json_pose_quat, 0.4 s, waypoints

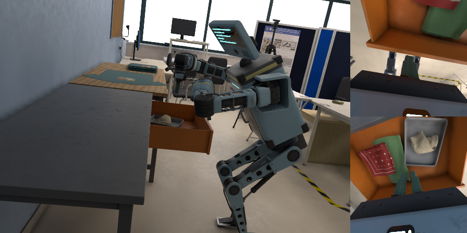R 497 -223 265, 2 3 -100, -2 -100 -3, 14. L 305 7 174, -26 -1 -97, -1 -100 1, 0. Base. Camera 640 1613 618, -8 -96 -27, -99 5 13
{"right": {"position": [0.497, -0.223, 0.265], "rotation": [0.014, -1.000, 0.008, -0.009], "gripper": 0.014}, "left": {"position": [0.305, 0.007, 0.174], "rotation": [0.006, 0.991, -0.007, -0.130], "gripper": 0.000}, "base": [0.000, 0.000, 0.000]}

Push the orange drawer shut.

{"right": {"position": [0.471, -0.261, 0.290], "rotation": [0.007, -1.000, 0.008, -0.007]}, "left": {"position": [0.268, 0.013, 0.123], "rotation": [0.005, 0.987, -0.006, -0.158]}}
